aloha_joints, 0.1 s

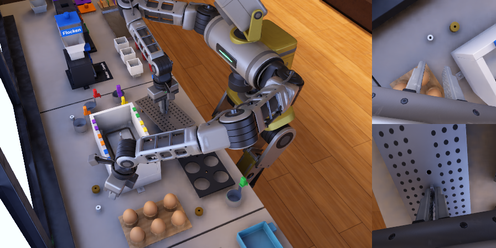R joints 100 45 -121 137 -104 69 -3, 276 -153 45, 0 0 -100, 99 12 0, 6. L joints 107 28 -126 69 -58 54 -21, 597 166 122, 20 -24 -95, -77 -64 0, 32. Torso joints 362. Base. Camera 736 839 1070, -34 -61 -71, -87 49 0
[1.872, 0.483, -2.196, 1.201, -1.008, 0.945, -0.373, 0.29, 1.740, 0.783, -2.113, 2.400, -1.811, 1.199, -0.059, 0.05, 0.362, 0.000, 0.000, 0.000]

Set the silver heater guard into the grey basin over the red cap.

[1.870, 0.483, -2.197, 1.202, -1.009, 0.942, -0.373, 0.29, 1.844, 0.811, -2.025, 2.431, -1.642, 1.264, -0.101, 0.00, 0.363, 0.000, 0.000, 0.000]
